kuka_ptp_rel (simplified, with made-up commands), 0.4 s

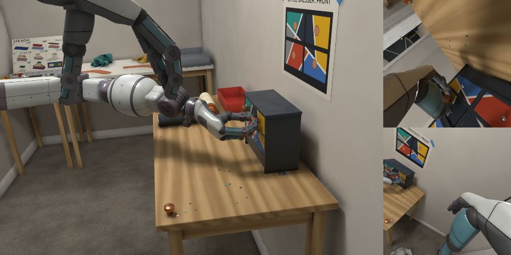R joints 148 57 -72 111 84 -97 52, 687 -248 415, 0 0 -100, 100 0 0, 119, tips 21 -14 152, 30 130 154, 6 130 155. L joints 111 52 -80 92 57 -10 -82, 999 217 152, 100 1 2, -1 95 33, 15, tips 23 -39 153, 34 -73 154, 9 -77 154. Torso joints 276. Base. Camera 749 -717 536, 7 92 -38, 99 -10 -7

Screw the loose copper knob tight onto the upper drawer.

R: PTP_REL {A1 0.06, A2 -0.12, A3 0.00, A4 0.00, A5 -0.01, A6 -0.08, A7 0.08}
L: PTP_REL {A1 7.77, A2 -2.14, A3 -6.62, A4 1.44, A5 -4.37, A6 -17.01, A7 -11.17}
L: GRIP(0.4)
L: SET_thumb({thumb_x -1.3, thumb_y 3.5, thumb_z 1.6})
L: SET_index({index_x 0.4, index_y -1.7, index_z 0.7})
L: SET_middle({middle_x -0.5, middle_y -1.0, middle_z 0.5})
